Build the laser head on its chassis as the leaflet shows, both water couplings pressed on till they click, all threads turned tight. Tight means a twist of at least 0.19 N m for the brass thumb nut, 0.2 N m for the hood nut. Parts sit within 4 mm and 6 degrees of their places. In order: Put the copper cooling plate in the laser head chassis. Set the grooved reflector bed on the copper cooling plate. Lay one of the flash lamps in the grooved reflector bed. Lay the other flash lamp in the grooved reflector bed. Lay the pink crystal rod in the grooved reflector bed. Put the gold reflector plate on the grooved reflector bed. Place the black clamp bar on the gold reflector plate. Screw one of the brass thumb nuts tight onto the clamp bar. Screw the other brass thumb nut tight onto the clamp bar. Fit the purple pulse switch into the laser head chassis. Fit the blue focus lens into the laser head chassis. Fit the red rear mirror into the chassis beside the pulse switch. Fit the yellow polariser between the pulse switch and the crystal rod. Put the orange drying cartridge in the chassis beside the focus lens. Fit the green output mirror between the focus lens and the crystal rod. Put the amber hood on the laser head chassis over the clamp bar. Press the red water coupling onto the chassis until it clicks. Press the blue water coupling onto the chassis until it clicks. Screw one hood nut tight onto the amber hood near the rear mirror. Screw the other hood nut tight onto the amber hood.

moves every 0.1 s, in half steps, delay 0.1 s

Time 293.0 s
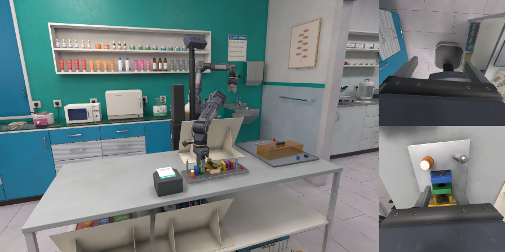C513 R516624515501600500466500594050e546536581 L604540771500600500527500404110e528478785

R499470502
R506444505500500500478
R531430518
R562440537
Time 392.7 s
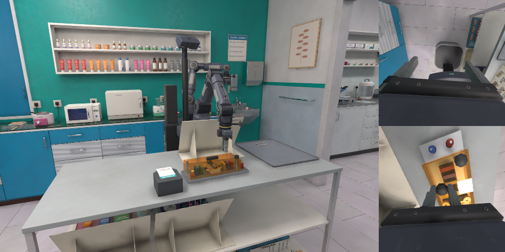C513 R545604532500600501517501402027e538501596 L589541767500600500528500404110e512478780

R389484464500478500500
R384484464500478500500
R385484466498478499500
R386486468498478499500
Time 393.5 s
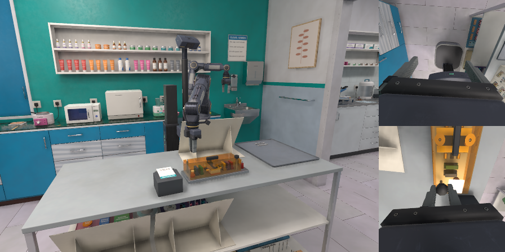C513 R501601518500600500546500411027e519512587 L589540767500600500528500404110e512478780

R482536497500494500500
R497522500
hold
hold
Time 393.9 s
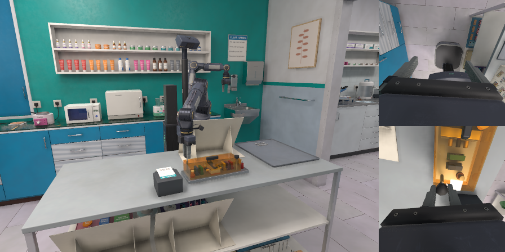C513 R497607517500600500550500413027e518515585 L589540767500600500528500404110e512478780

R500498503
hold
R500500503
R499502504498498499500
R499504504
R499504502
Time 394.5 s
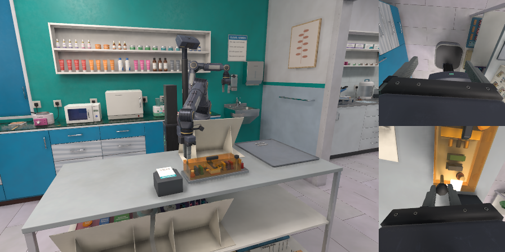C513 R497608518500600500551500414027e517515585 L589540767500600500528500404110e512478780

R500506500
R499506502
R499508502
R499508502
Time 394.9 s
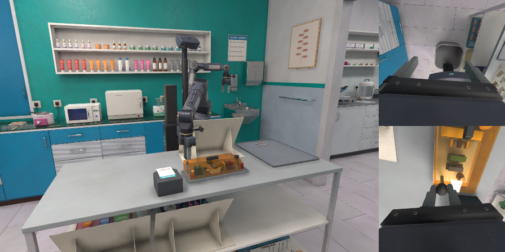C513 R497609518500600500551500414027e517515585 L589540767500600500528500404110e512478780

R500508503
R500506503
R500508503
R499498502
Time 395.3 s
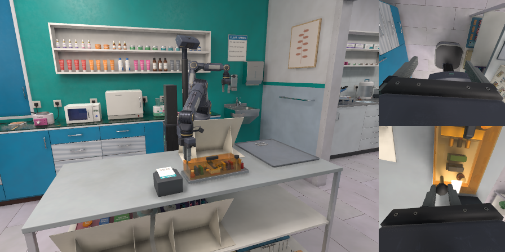C513 R497610517500600500551500414027e517516584 L589540767500600500528500404110e512478780

hold
hold
hold
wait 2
R500498503500546500500
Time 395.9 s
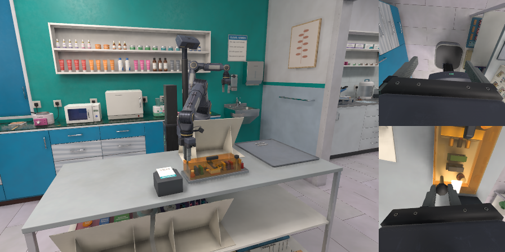C513 R497610517500600500551500414027e517516584 L589540767500600500528500404110e512478780

R500498503500592500500
R500498503500614500500
R500498503500614500500
R500498503498614499500
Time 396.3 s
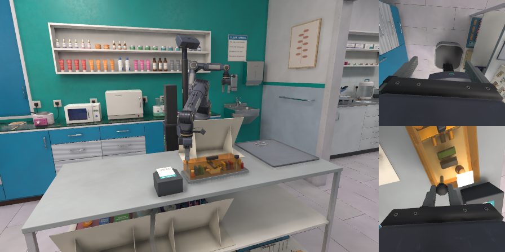C513 R497610517500600500491500400027e521516584 L589540767500600500528500404110e512478780

R499498502500616500500
R499498502500616500500
R499498502500618500500
R499498502500614500500
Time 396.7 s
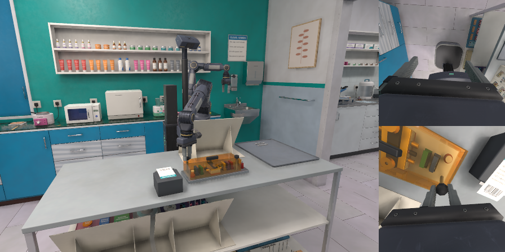C513 R497610517500600500420500440027e525518583 L589540767500600500528500404110e512478780

R499498502500614500500
R499498502500616500500
R499500502500614500500
R499500502500614500500
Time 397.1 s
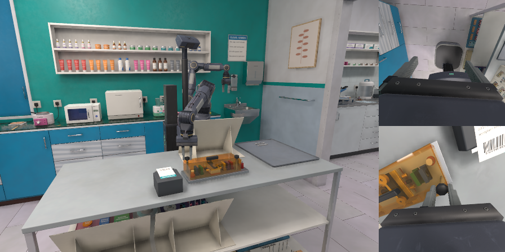C513 R497610517500600500400500507027e528519582 L589540767500600500528500404110e512478780

R498500503500618500500
R498500503500616500500
R498500503500616500500
R498500503500616500500
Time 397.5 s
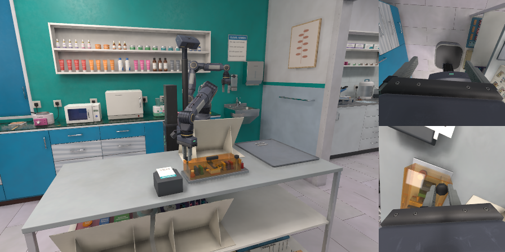C513 R497610517500600500446500584027e532522581 L589540767500600500528500404110e512478780

R498500503500614500500
R498500503500614500500
R498500503500616500500
R498500503500614500500
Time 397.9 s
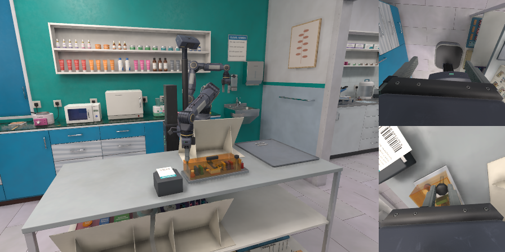C513 R497610517500600500524500597027e535524580 L589540767500600500528500404110e512478780

R498500503500610500510
R498498503500572500500
R498498503500524500500
R500498503500460500500
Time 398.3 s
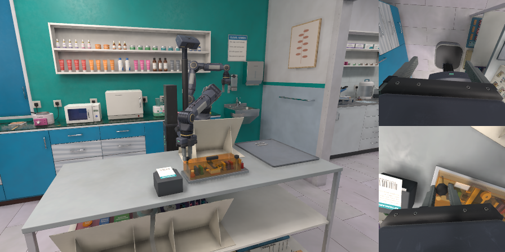C513 R497610518500600500577500564037e537526580 L589540767500600500528500404110e512478780

R500498500500412500500
R500498500500388500500
R499498502500384500500
R498498503500386500500
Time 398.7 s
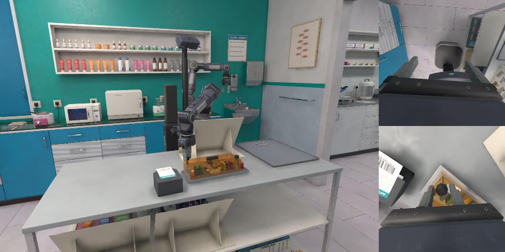C513 R497610518500600500526500596037e534524580 L589540767500600500528500404110e512478780

R499496502500382500500
R499498502500384500500
R500498500500382500500
R499498502500384500500
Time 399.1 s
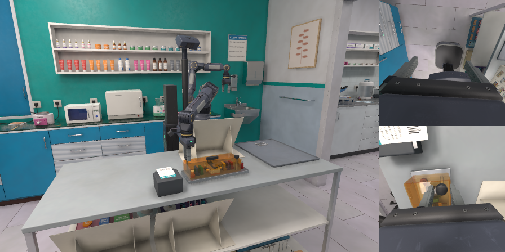C513 R497610518500600500447499585037e531521581 L589540767500600500528500404110e512478780

R499498502500384500500
R499498502500384500500
R499498502500384500500
R499498502500384500500
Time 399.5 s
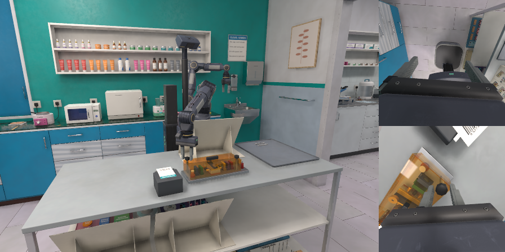C513 R497610517500600500402500518037e527519582 L589540767500600500528500404110e512478780

R500498503500384500500
R499498502500386500500
R499498502500384500500
R499498502500386500500
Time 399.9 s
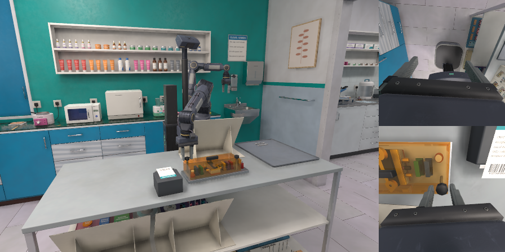C513 R497610518500600500415500448037e525518583 L589540767500600500528500404110e512478780

R500498503500382500500
R499498502500386500500
R499498502500384500500
R499498502500386500500
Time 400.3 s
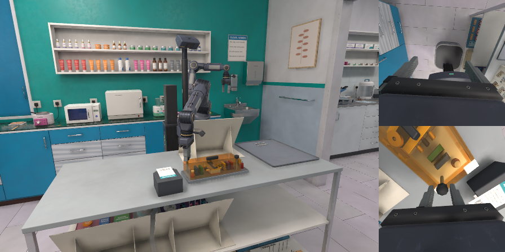C513 R497610518500600500490500400037e519516584 L589540767500600500528500404110e512478780

R499498502500392500483
R499498502500430500500
R499500502500470500500
hold
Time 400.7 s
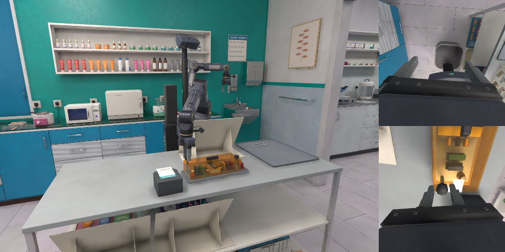C513 R497610518500600500548500412034e517516585 L589540767500600500528500404110e512478780

hold
hold
hold
R499500502500546500490
R499500502500592500500
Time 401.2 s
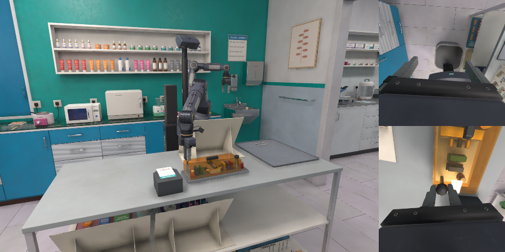C513 R497610517500600500550500414027e517516585 L589540767500600500528500404110e512478780

R499500502500614500500
R499500502500616500500
R499500502500616500500
R498500503500616500500
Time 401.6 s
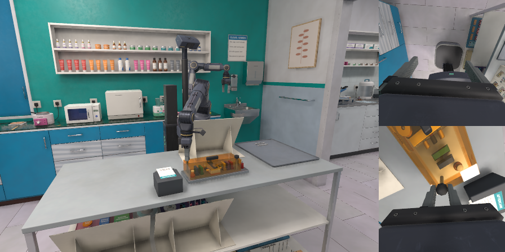C513 R497610517500600500471500404027e521517583 L589540767500600500528500404110e512478780

R498500503500616500500
R498500503500616500500
R498500503500616500500
R498500503500614500500
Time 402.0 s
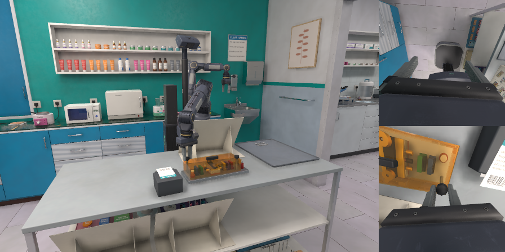C513 R497610517500600500410500457027e525518583 L589540767500600500528500404110e512478780

R498500503500616500500
R498500503500616500500
R498500503500616500500
R498500503500616500500
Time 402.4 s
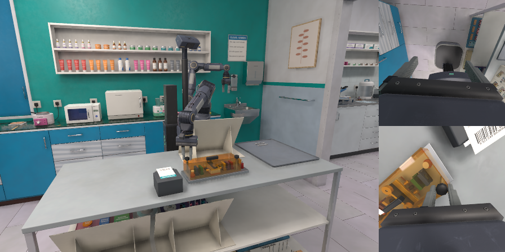C513 R497610517500600500407500537027e529520582 L589540767500600500528500404110e512478780

R498500503500616500500
R498500503500616500500
R498500503500616500500
R498500503500614500500
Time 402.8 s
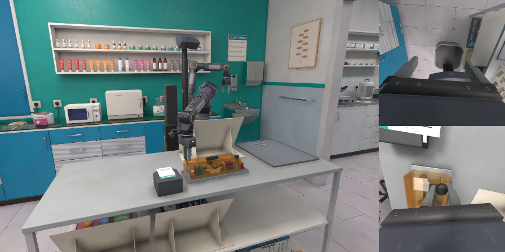C513 R497610517500600500465500594027e533522581 L589540767500600500528500404110e512478780

R499500504500614500500e522516494
R499500504500616500500
R499500504500614500500
R498500503500610500510
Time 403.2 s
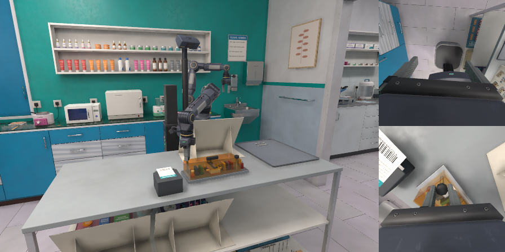C513 R497610517500600500543500590027e536525580 L589540767500600500528500404110e512478780

R498500503500572500509
R498500503500522500500
R498500503500460500500
R498500503500412500500
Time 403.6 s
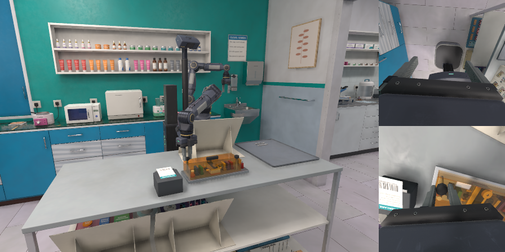C513 R497610518500600500574499567031e537526579 L589540767500600500528500404110e512478780

R499498502500388500500
R499498502500384500500
R499498502500386500500
R502498501500384500500
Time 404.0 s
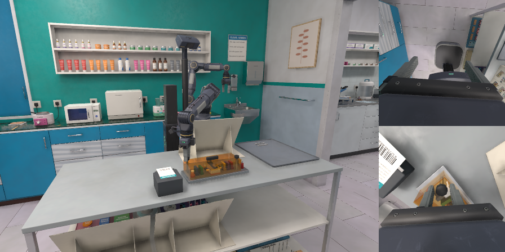C513 R497611518500600501506499600036e534523580 L589540767500600500528500404110e512478780

R500498500500382500500
R499498502500382500500
R499498502500384500500
R499498502500384500500
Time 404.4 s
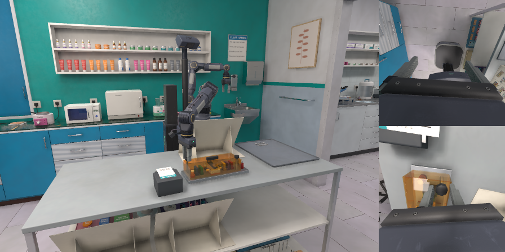C513 R497611518499600500431499572036e531521581 L589540767500600500528500404110e512478780

R499498502500382500500
R499498502500382500500
R499498502500384500500
R499498502500386500500
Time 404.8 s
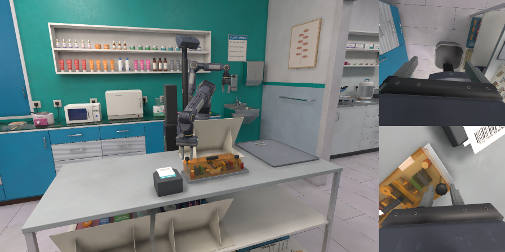C513 R497611518499600500400499498036e527519582 L589540767500600500528500404110e512478780

R499498502500384500500
R500498503500386500500
R499498502500386500500
R499498502500384500500
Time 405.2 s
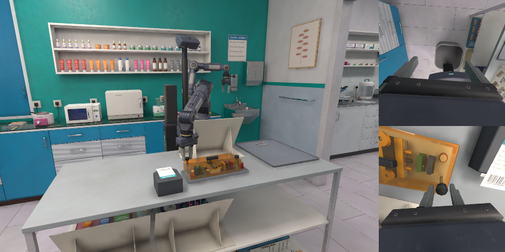C513 R497611518500600500434500425036e523517583 L589540767500600500528500404110e512478780

R499498502500384500500
R500498503500384500500
R499498502500386500500
R499498502500392500484
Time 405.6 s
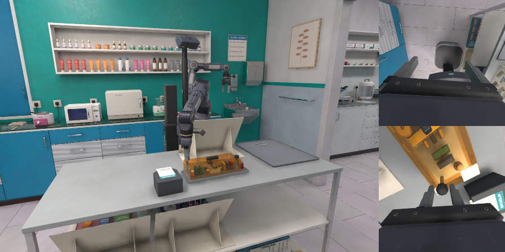C513 R497611518500600500510500401036e518516584 L589540767500600500528500404110e512478780

R499498502500428500500
R499498502500470500500
hold
hold
